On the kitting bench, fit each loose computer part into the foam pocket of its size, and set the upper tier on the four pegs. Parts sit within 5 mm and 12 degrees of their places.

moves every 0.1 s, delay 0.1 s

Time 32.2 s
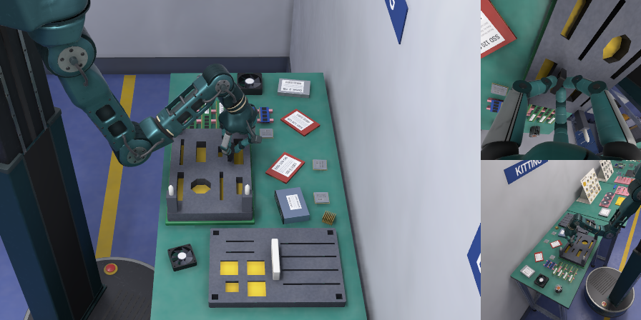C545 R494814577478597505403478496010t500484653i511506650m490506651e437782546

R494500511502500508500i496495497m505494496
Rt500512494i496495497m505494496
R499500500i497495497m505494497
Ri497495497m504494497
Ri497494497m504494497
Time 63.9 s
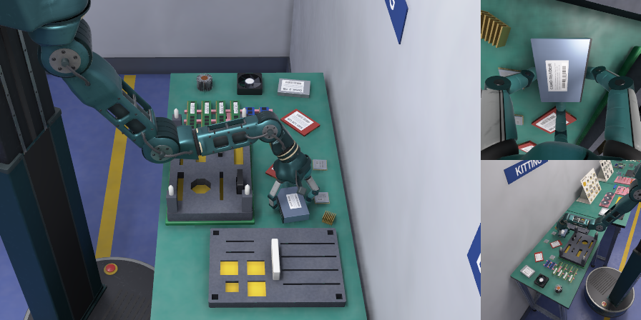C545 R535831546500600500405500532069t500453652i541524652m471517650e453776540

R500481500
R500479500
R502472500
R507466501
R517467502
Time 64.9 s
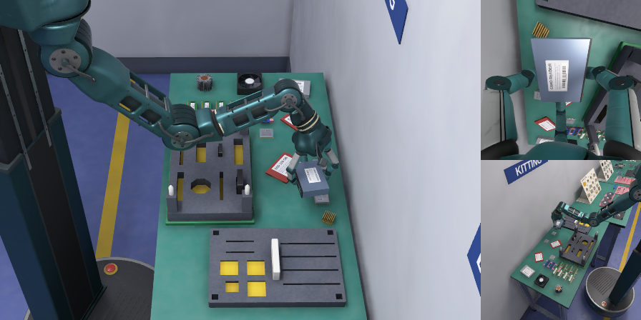C545 R547809548500600500405500532069t500454652i541524652m471517650e467765542

hold
hold
Ri484489496 B498500499
Ri484489496 B487500496
Ri484489496 B472500491
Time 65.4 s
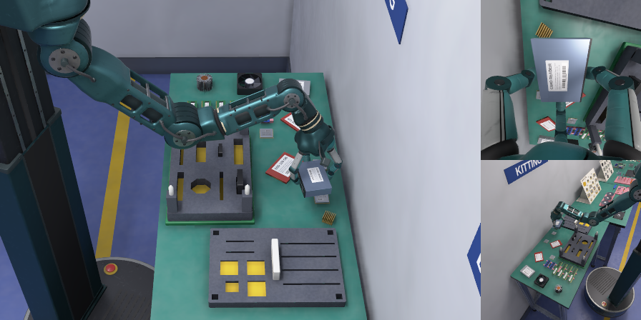C545 R547809548500600500405500532069t500454652i541524652m471517650e467766542

Ri484489496 B460500487
Ri484489496 B456501485
Ri484489496 B462501486
Ri484489496 B478500493
Ri484489496
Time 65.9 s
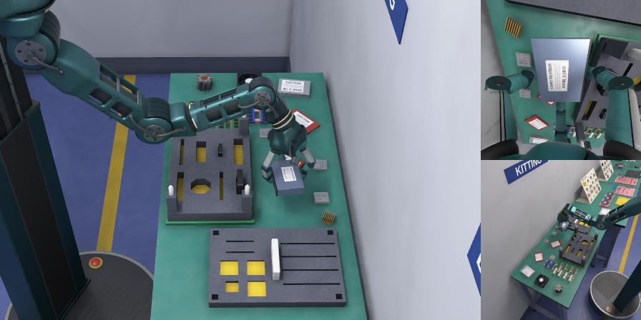C545 R527808549501600499407501537069t500454652i541524652m471517650e447766546

Ri484489496
Ri484489496
Ri484488496
Ri484488496
Ri484488496
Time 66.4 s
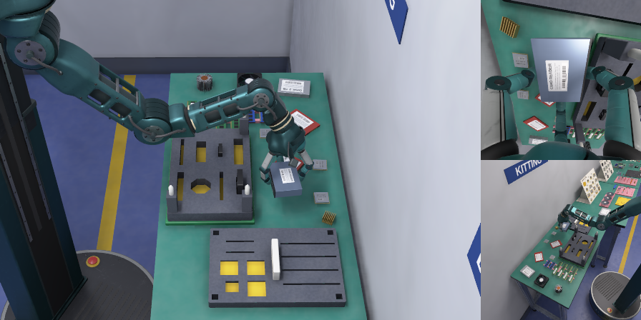C545 R529809548500600500407500537069t500453652i541523652m471517650e448766547

Ri484488496
Ri484488496
Ri484488496
Ri484488496
R496487499i484488496
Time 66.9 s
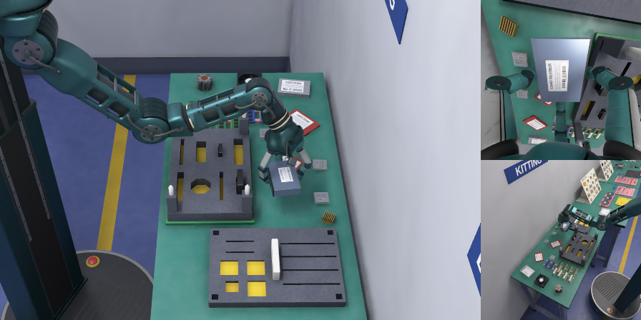C545 R529809548500600500407500537069t500453652i541523652m471517650e448766547

R494467496500501500500i484488496
R488458487500502500500i484488496
R477464476500502500500i484488496
R467477468500502500500i484488496
R461488463500503500500i484488496
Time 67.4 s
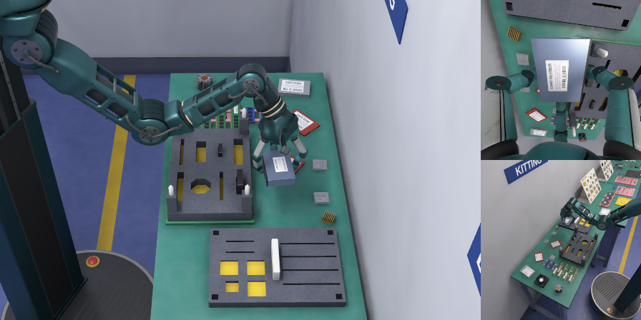C545 R521793541501600500408501539069t500453652i541523652m471517650e445768543

R459498461500503501500i484488496
R460506461500502501500i485487496
R462514462500502501500i485487496
R463521463500503501500i485487496
R466529467499503501500i485487496
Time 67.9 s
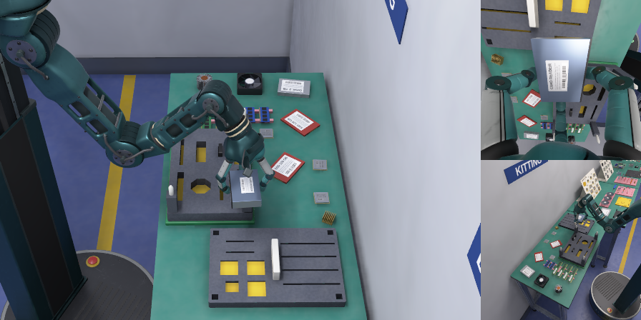C545 R500796521501600500410501544069t500453652i541523652m471517650e429778534

R471537473499503500500i485487496
R478544480500502500500i485487496
R486549486500502500500i485487496m504498499
R492546492500502500500i485487496
R496536496499502500500i485487496
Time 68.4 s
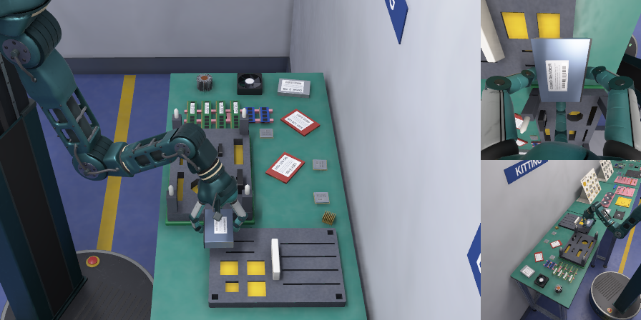C545 R488818509501600500412500548069t500453652i541524652m471517650e412784533

R499523499i485487496
R500513500i485487496
R500506500t500507499i492493499m502499500
R500502500t500499500i500500501m501500500
Ri501500500m499500500
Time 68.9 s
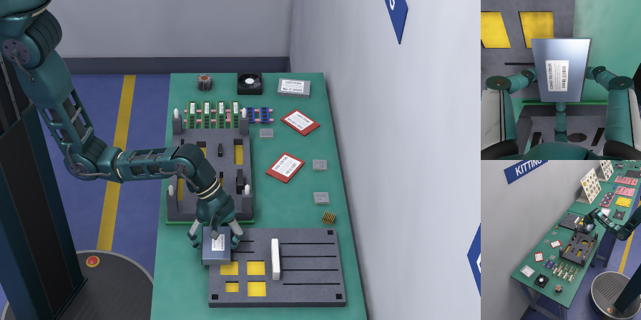C545 R487828508501600500413501549069t500453653i541524653m470517651e409785534

Rt500499500i501501500m498501500
Rt500498500i501501499m498501500
Rt500498500i502501500m497502500
Rt500494500i505503500m490506501
Rt500495500m488507501
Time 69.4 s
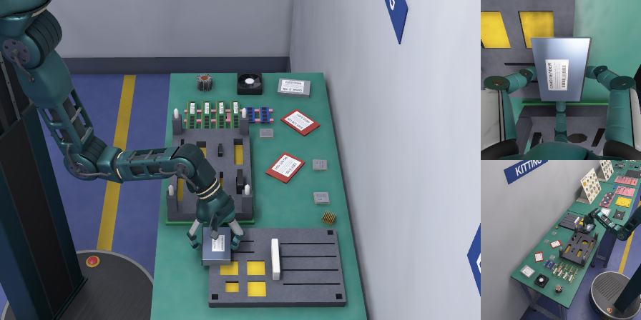C545 R487828508501600499413501549076t500450653i544525653m468519651e409785534

Rt500498500i502501500m489506502
Rt500501500i499499500
hold
Rm498501500
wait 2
R499494500501503496500
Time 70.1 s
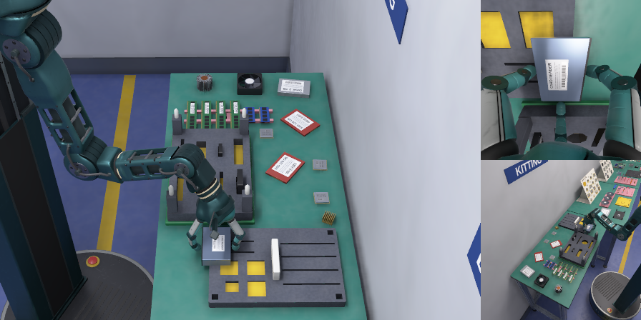C545 R487828508501600499413501549089t500447653i546526653m455526653e409785534

R498488499501506492500
R497489498501507489500
R497493498501509487500
R496495497502510486500
R496496496502509485500
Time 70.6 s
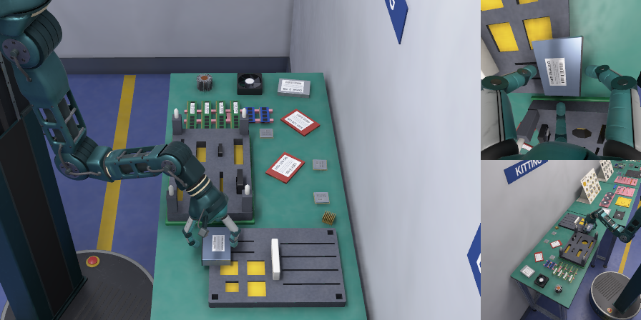C545 R487823507519598500421515560089t500447653i546526653m454526653e400787537

R495498496503509486500
R494498496503509486500t500503500i498499500m502499500
R494499495504509486500t500505500i496498500m504498500
R494500495504508486500t500505500
R495501495504508486500t500505500i496498500m504498500
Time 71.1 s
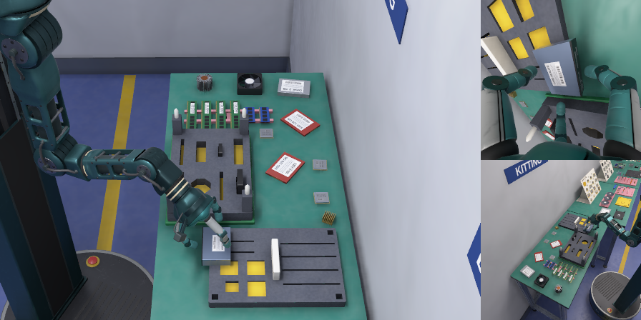C545 R484822505544590501439529573083t500451653i543525653m457525653e386787541

R495501495505508486500t500504500i496497500m504497500
R495503495506508486500t500504499i495497499m505497499
R495505496506508486500t500502500i498499500m502499500
R496508497505506488500t500503499i497498499m503498499
R498512498504504491500t500500501i501500500m500500501
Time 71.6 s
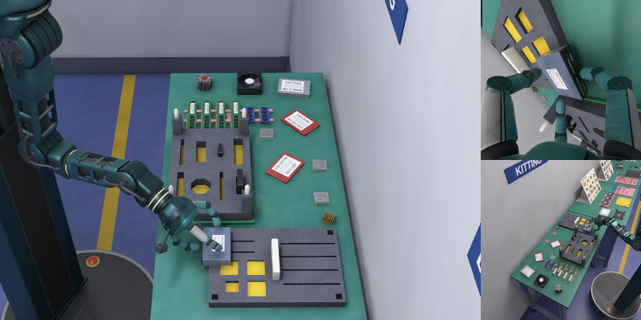C545 R483822503564576502457535583072t500456652i538522652m462522652e379786545

R502511499t500499500
R506507500500501499500m499501500
R509503500
R509501500
R508496499500500504500
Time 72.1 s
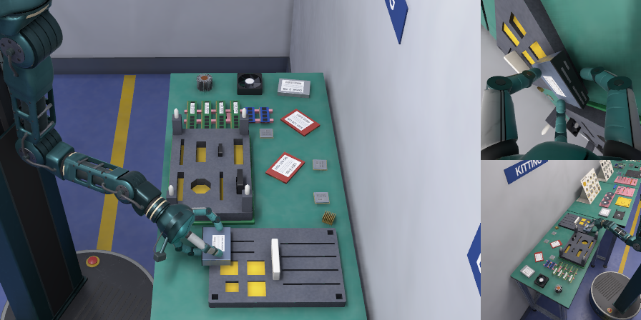C545 R485827502571571501463535586073t500455652i539522652m462522652e379786545

R505492500500500508500
R505488500500500511500
R507487500500500512500i499500500
R508488501500500513500
R509490500500500514500
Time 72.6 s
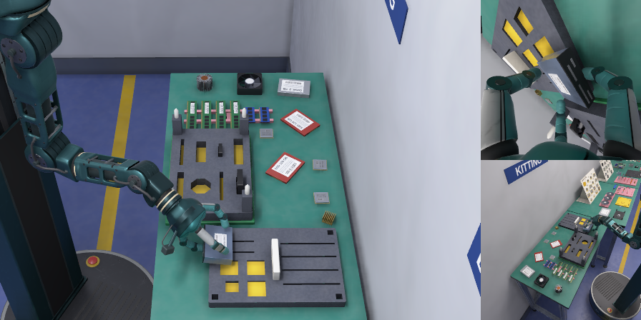C545 R488822502560580501459529586073t500455652i539523652m461522652e385787542

R510492500500500515500
R510493500500499516500i499499500
R511493500500499516500
R512494500500500517500i498499500
R513496500500500517500
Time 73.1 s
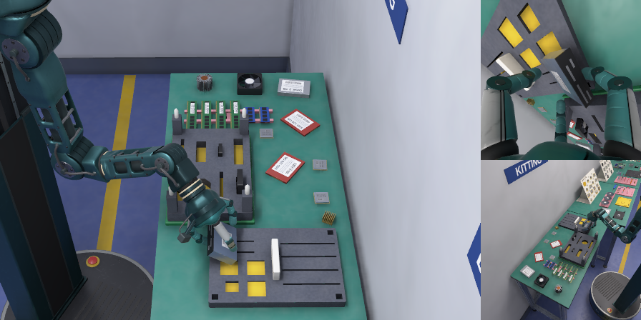C545 R493818502532595501451516586073t500455652i539522652m461522652e408785534

R513497501500500517500
R513498500499500518500i499500500
R513499500499500517500t500503500i497499500m502499500
R510498500500500511500t500508500i493496500m507496500
R506497501t500512500i490494500m510494500
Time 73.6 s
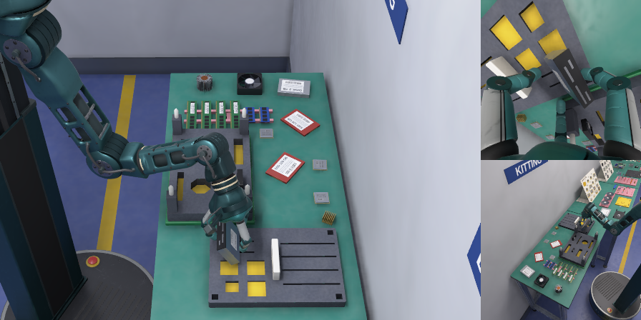C545 R499817502501600500449501586070t500457652i537521653m462522652e428778531

R503498500t500512500i489494500m510494500
R503498500t500512500i489494500m510494500
R503498500t500501500i498499500m502499500
R503499500t500505499i494496498m506496499
R502500500t500509497i489494495m511494496
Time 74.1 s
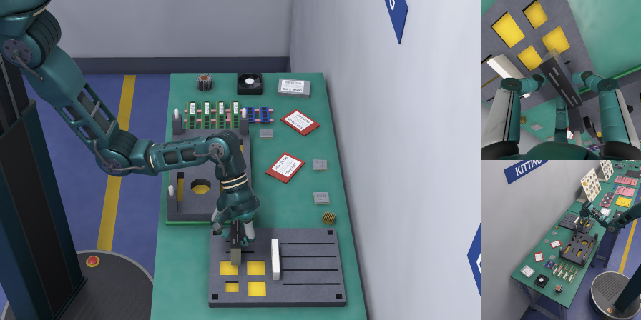C545 R501816503500600500449500586043t500470652i525514653m474515652e430777531

Rt500512496i487492494m513492495
Rt500508497i489494496
Rt500506498
hold
hold
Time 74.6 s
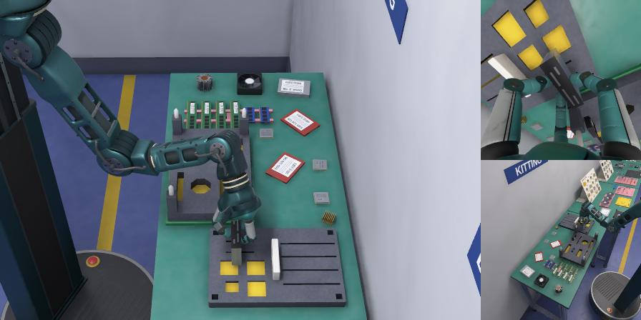C545 R501816503500600500449500586029t500478650i522513652m482511650e430777531

R500497500i488493495
R499492501
R494477506500500499500
R488463513
R484461526501500498500
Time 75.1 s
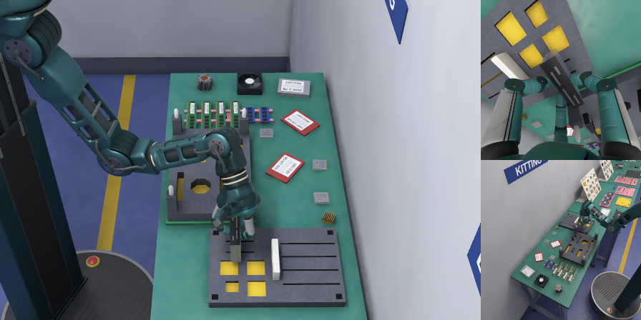C545 R500812504501600500449500586028t500479650i522513652m482510650e430777531

R482467538
R483478547501500499500
R486487551501500498500
R489493554
R491497555501500499500
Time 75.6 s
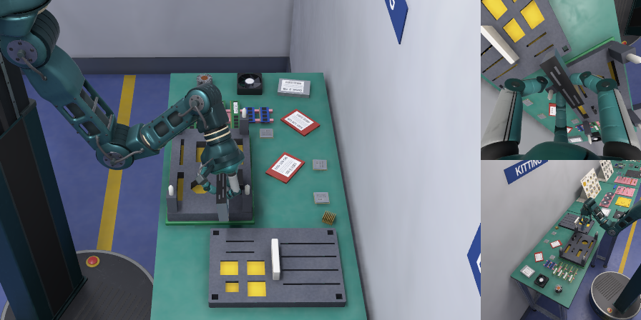C545 R491796527506600501449502586028t500479650i522513652m482510649e427780541

R495499556501500498500
R499500555502499498500
R503500555502499498500
R507500555501499497500
R511500554501499497500
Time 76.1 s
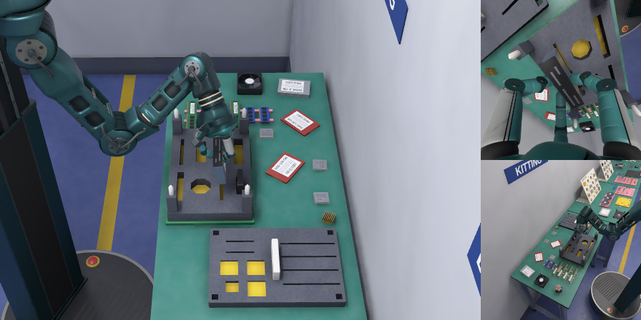C545 R490796557510599503448503586028t500479650i522513652m482510649e427778553

R514504551501500498500
R516514545502501499500
R516523536
R511526520501500499500
R506523507
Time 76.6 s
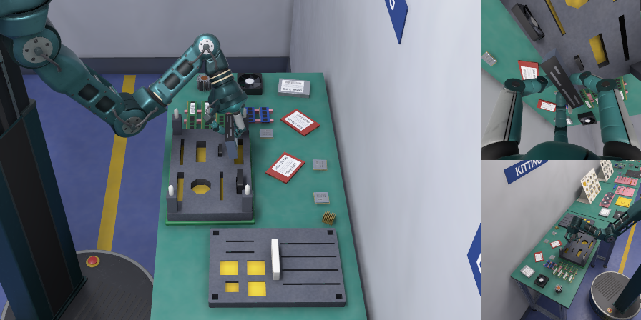C545 R497802579512599504449503586028t500479650i522513652m482510649e430774562

R502514500501500499500
hold
hold
hold
R501500500
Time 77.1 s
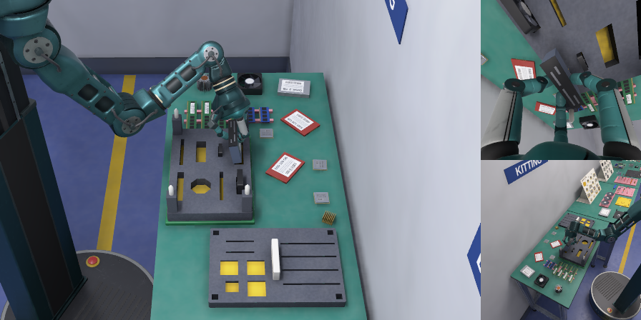C545 R499808581513599504449503586028t500479650i522513652m482510649e429775562

R502500501500500501500
R504501502500500502500
R505501503499500502500
R505501503499500502500
R504501503500499502500
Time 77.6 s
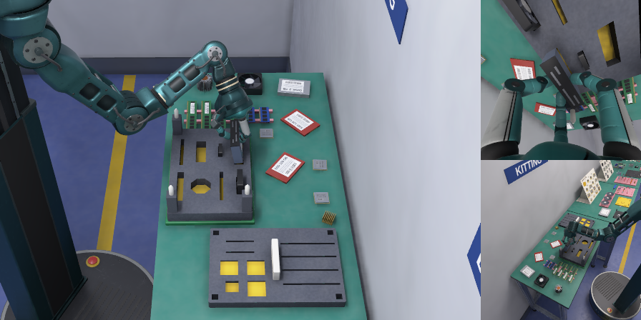C545 R501809582511599503449503586028t500479650i522513652m482510649e432773563

R504501503500500502500
R502502502
R500504500
R500504499
R500503499499500500500
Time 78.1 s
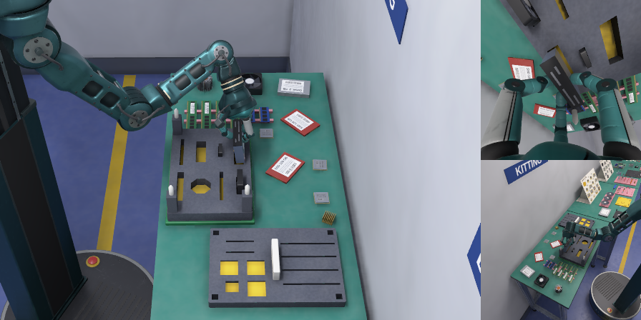C545 R502811583508600503449501586028t500479650i522513652m482510649e433772564

R499502501497500500500
R498502502496500500500
R497501502
R497501501
R498501500500499501500
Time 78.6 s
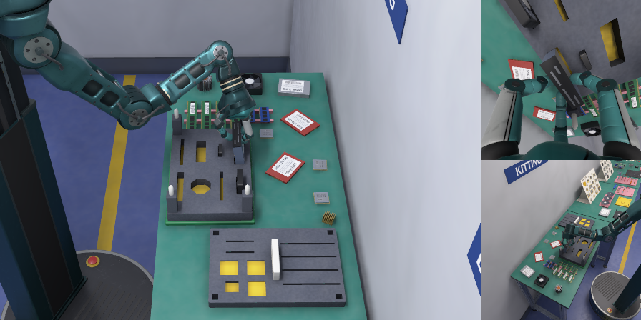C545 R501812583508600499449505586028t500479650i522513652m483510649e433772565

R500502499500499503500
R503503500500500506500
R505503500500501507500
R505503500500500507500
R504503500500500506500
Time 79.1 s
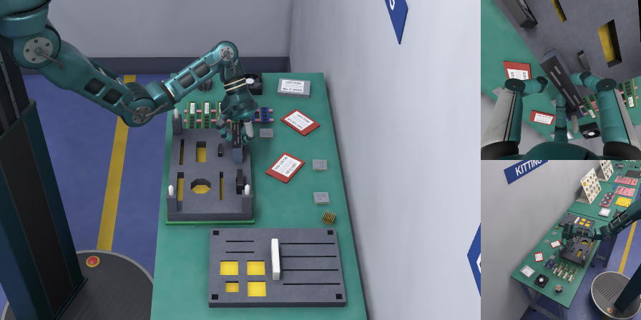C545 R502813583500600499448501586028t500479650i522513652m483510649e438768566

R503504500
R502505500500500501500
R500505500
R500505500
R500505500
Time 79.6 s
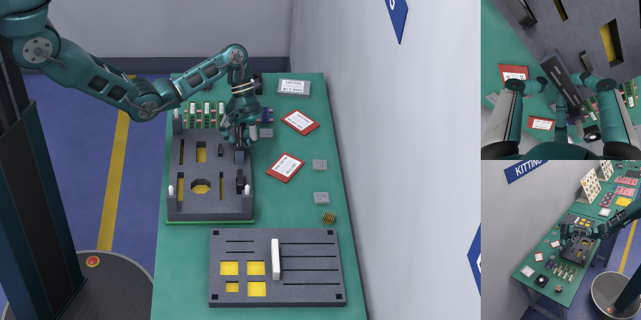C545 R503816584495600499448498586028t500479650i522513652m483510649e440767567

R500505500
R500503500
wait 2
R500501500t500502499i489494496m504498499
Rt500497501i495497498m499501501
Rt500490502i503502500m492505503
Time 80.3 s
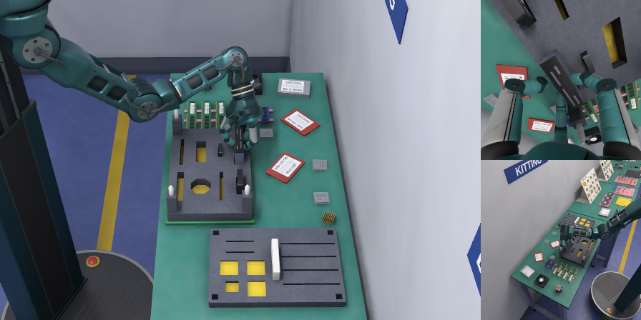C545 R503818584495600499448498585029t500479650i522513652m482510650e440767567

Rt500488503i506504501m489506503
Rt500489502i507504501m489506503
Rt500495501i505503501m494503501
Rt500499500i502501500m498501500
hold
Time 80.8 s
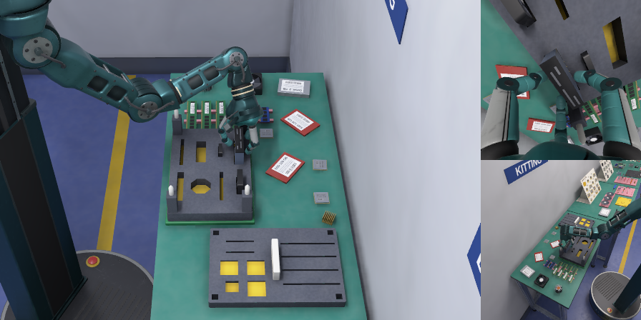C545 R503818584495600499448498585050t500466653i529517653m471517653e440767567

R500499500
R500496500
R499488499
R497476498
R491470496500499499500
R479473492500498498500
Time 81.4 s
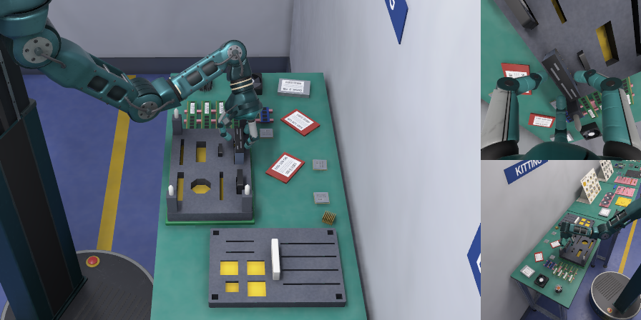C545 R502811583496600499448499585050t500467653i529517653m471517652e440767567

R469484488500498497500
R465499487500497496500
R471511489
R483518493500501502500
R494517497500502504500
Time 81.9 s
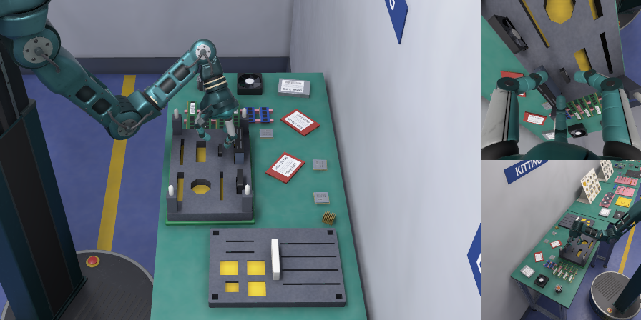C545 R487809577500600500446500584050t500467653i529517653m471517652e426777560

R500510499500502503500
hold
hold
hold
hold
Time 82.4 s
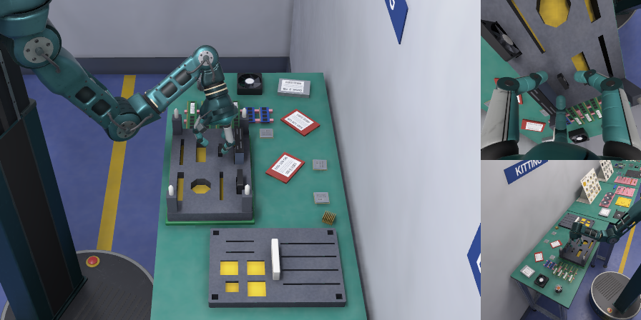C545 R487811577497600500447499585050t500467653i529517653m471517652e426777560

R500500500
B501500505
B504500515
B507500527
R500500501 B510500538
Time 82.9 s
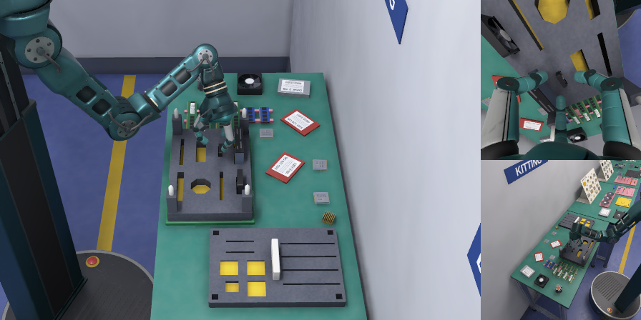C545 R487811581498600499444499583050t500467653i529517653m471517652e427777561

B513501548
B516501558
B518501565
B519501571
R500500501499499500500 B521502577
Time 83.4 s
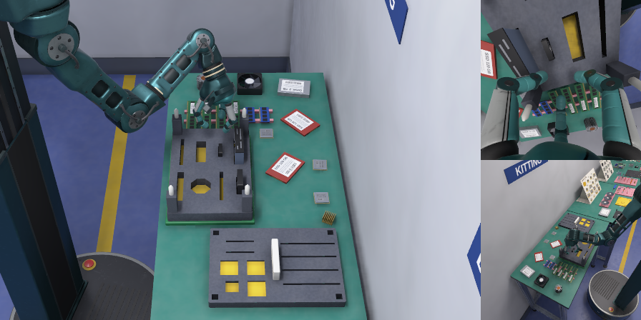C545 R485811602498600499428499569050t500467653i529517653m471517652e431777570

B522502581
R500500501500500500500 B522502581
B522502580
B521502579
B521502576
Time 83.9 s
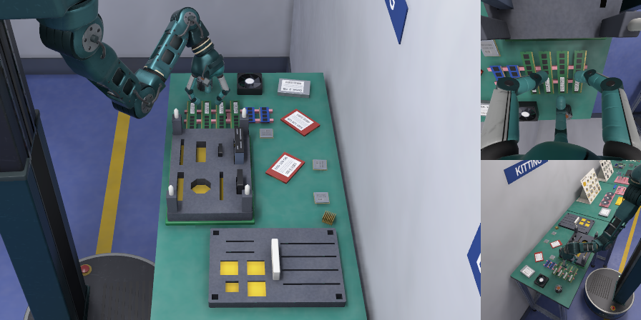C545 R475811629498600498410499544050t500467653i529517653m471517652e433777583

B519502570
B517501563
B515501554
R500500499 B513501545
B510501535
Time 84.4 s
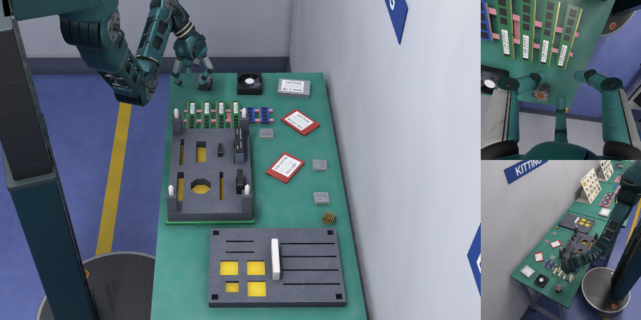C545 R464811646499600497403499524050t500467653i529517653m471517652e432777591

B507501523
B504501512
R501500499
hold
hold
